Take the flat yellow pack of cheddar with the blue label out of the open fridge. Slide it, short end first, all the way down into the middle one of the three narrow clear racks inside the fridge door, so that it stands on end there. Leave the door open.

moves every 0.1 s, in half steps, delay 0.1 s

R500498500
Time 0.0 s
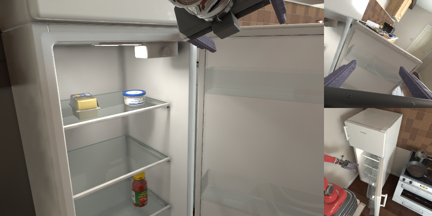C516 R542497376554525580582462457128

R486510510497496503500
R462528529494490508500
R440546547490484511500
R428556556489482513500
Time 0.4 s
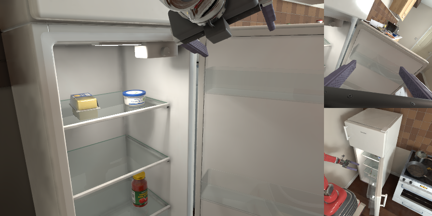C516 R537501380550529582585464461128

R421558560489478513500
R415558562489478513500
R413556563491476513500
R414556564493476512500
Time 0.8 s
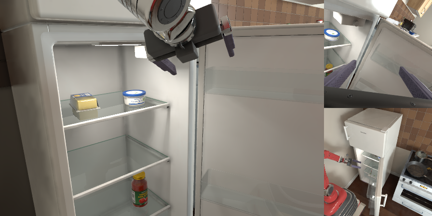C516 R521514393535539585592469476128

R416554564495476512500
R416554564494476510500
R413554563496476509500
R413554563498476509500
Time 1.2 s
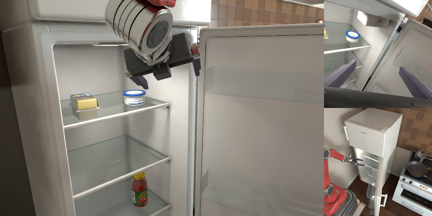C516 R503526407518545588597475493128

R413552561498474507500
R415550562500474506500
R413548563502476508500
R412544565505476509500
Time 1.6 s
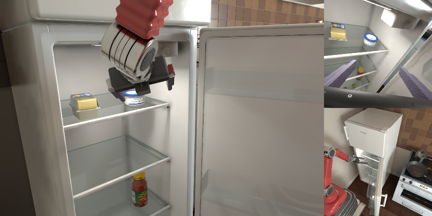C516 R485537420501546589598480509128

R410538565506476509500
R410530567508476508500
R409522570509476510500
R405516569509476510500
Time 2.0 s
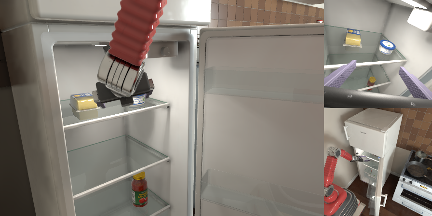C516 R467545435484542590596485524128

R404512565506476507500
R402510559501474504500
R407508554496474501500
R415508546491472496500
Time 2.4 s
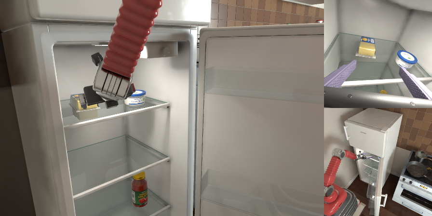C516 R447549448468539586591488539128

R426506534488474493500
R442502522488476493500
R462500512492484494500
R485498504495492497500
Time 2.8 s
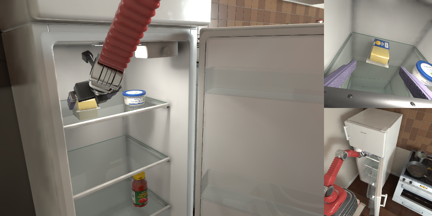C516 R433551455456547576583488555128

hold
hold
hold
hold
